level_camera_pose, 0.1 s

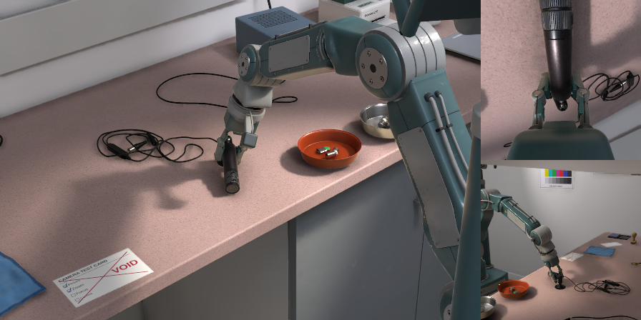R -50 753 1312, -34 94 7, -93 -32 -16, 24. Camera 1747, -2 50 86, 100 4 0
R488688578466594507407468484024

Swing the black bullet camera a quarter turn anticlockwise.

R489690578467594503410469471015
